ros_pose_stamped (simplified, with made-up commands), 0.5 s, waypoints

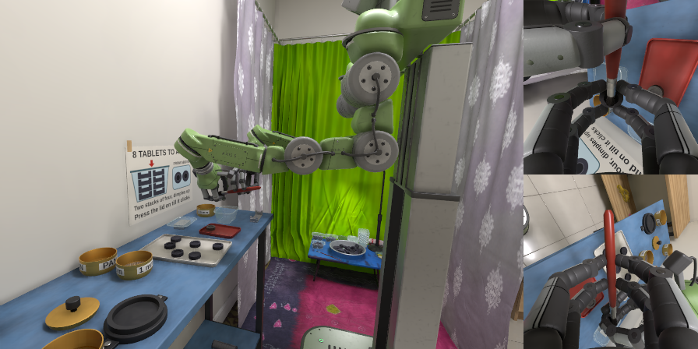R 437 129 166, 0 71 -71, 37 66 66, 6, tips 18 -11 146, 18 12 146, -18 12 146, -18 -10 146. L 533 104 136, 0 -71 -71, 0 71 -71, 9, tips 19 13 145, 18 -12 146, -18 -11 146, -18 11 146. Base. Camera 155 894 338, 27 -95 -15, -96 -27 3
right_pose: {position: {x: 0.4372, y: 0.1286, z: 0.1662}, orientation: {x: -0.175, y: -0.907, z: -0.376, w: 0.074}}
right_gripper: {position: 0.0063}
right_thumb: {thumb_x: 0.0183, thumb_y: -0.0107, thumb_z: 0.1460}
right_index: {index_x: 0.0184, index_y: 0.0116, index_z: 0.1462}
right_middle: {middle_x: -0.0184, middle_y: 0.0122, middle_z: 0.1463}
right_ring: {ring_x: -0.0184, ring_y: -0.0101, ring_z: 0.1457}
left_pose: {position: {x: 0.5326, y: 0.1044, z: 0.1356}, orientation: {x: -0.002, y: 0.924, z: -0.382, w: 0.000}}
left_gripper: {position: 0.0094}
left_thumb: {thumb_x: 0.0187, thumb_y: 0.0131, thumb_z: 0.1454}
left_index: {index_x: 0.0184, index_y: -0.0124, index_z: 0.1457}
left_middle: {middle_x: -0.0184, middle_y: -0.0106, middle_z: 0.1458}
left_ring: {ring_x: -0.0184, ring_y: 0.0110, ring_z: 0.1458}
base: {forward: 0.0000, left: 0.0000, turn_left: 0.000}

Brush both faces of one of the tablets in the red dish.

right_pose: {position: {x: 0.4364, y: 0.1268, z: 0.1672}, orientation: {x: -0.177, y: -0.907, z: -0.376, w: 0.075}}
right_gripper: {position: 0.0000}
right_thumb: {thumb_x: 0.0184, thumb_y: 0.0047, thumb_z: 0.1384}
right_index: {index_x: 0.0184, index_y: -0.0121, index_z: 0.1343}
right_middle: {middle_x: -0.0184, middle_y: -0.0100, middle_z: 0.1356}
right_ring: {ring_x: -0.0184, ring_y: 0.0118, ring_z: 0.1347}
left_pose: {position: {x: 0.5330, y: 0.1049, z: 0.1355}, orientation: {x: -0.003, y: 0.924, z: -0.382, w: -0.001}}
left_gripper: {position: 0.0000}
left_thumb: {thumb_x: 0.0176, thumb_y: 0.0057, thumb_z: 0.1423}
left_index: {index_x: 0.0204, index_y: -0.0005, index_z: 0.1413}
left_middle: {middle_x: -0.0154, middle_y: -0.0047, middle_z: 0.1428}
left_ring: {ring_x: -0.0154, ring_y: 0.0048, ring_z: 0.1426}
base: {forward: 0.0000, left: -0.0001, turn_left: 0.000}
